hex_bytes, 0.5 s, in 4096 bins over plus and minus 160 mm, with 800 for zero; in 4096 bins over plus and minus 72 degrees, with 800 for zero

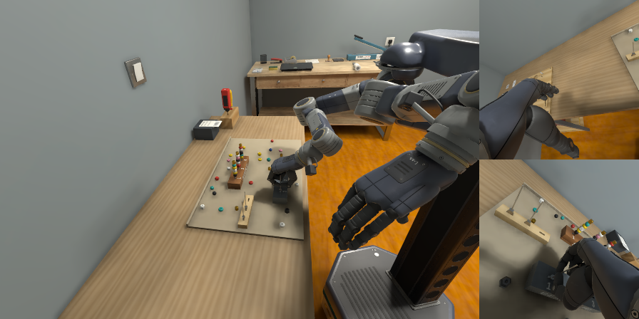R 99 542 636, -9 99 8, -94 -11 33, 0, tips 18 38 106, 20 51 108, 6 44 69, -10 41 62, -21 40 55. L 189 314 260, 0 100 0, 99 0 15, 96, tips 15 12 123, 21 -106 124, 4 -106 125, -13 -107 122, -28 -104 102. Base. Camera 1402, -4 55 84, 100 8 0

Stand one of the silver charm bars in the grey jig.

800800800800800800E437FF75480C7F38D380B8018018108028008127F77FD811800800800800800800000800800800800800800800800800800800800800800800800800800
